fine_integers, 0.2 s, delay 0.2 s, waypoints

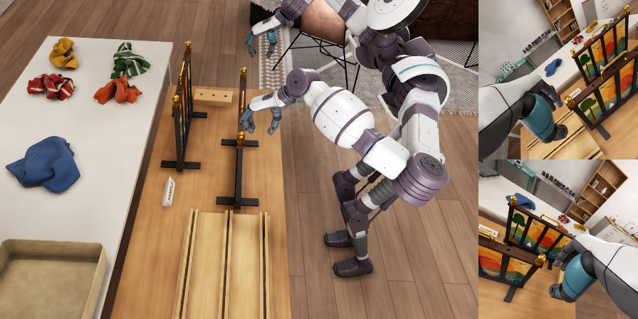R 551 -250 457, 0 -1 -100, 95 -32 0, 44, tips 21 26 153, 34 90 155, 9 90 155. L 627 264 458, 1 0 -100, -95 31 -1, 44, tips 21 -26 153, 34 -90 155, 9 -90 154. Base. Camera 884 1494 1453, -11 -73 -67, -99 11 4
55123,-24959,45735,25499,18326,-107,4371,2108,2572,15330,3366,8994,15464,950,8972,15487,62708,26388,45815,-18459,25309,-64,4384,2143,-2565,15317,3356,-8965,15515,916,-9012,15432,0,0,0

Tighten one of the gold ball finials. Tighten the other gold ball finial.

52009,-26413,46588,22457,22053,-161,4310,2125,2566,15327,3363,9001,15461,947,8993,15494,60053,28538,46716,-14504,27880,54,4392,2125,-2582,15317,3355,-8988,15518,919,-9020,15428,3,-10,3
